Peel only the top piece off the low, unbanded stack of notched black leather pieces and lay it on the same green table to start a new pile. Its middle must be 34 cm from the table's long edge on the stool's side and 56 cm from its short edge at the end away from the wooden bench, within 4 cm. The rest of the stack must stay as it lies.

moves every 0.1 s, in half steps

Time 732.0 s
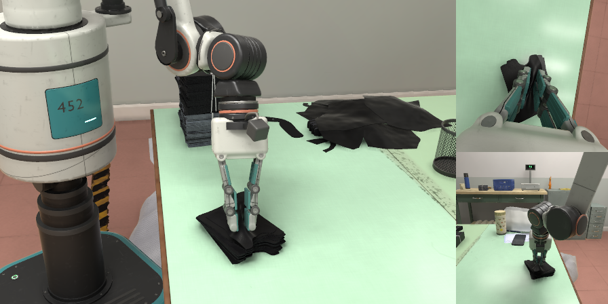C527 R507618423504592462400501491014e465467481

hold
R498478499
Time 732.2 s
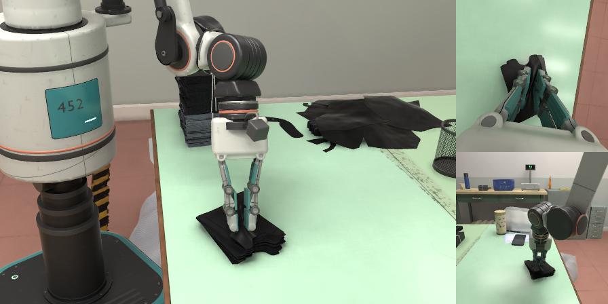C527 R507617423504592462400500491014e465467481

R500448500
R508422502
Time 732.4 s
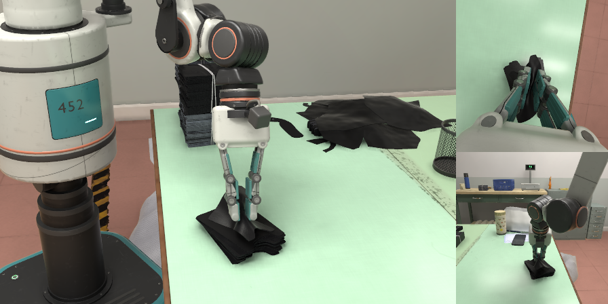C527 R507610423504592462400500492013e462462483

R517412507
R513442506
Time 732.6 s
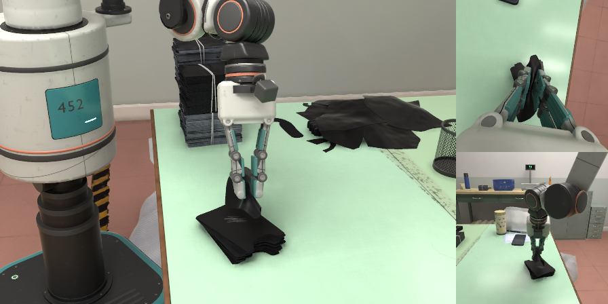C527 R509603423504592462400500492013e459455488

hold
R499498498
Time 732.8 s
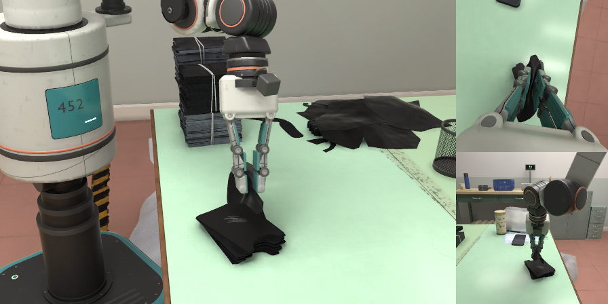C527 R510601424504592462400500492013e458454489

hold
hold
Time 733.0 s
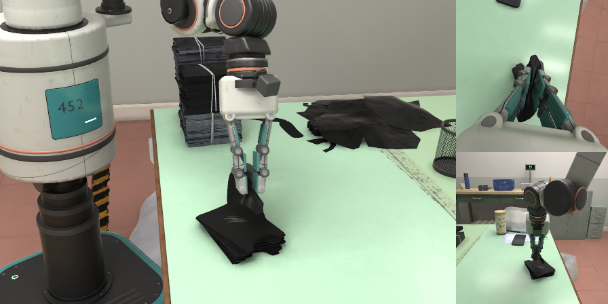C527 R510601423504592462400501492013e458454489

R523492509500492500500
R552490513498482499500
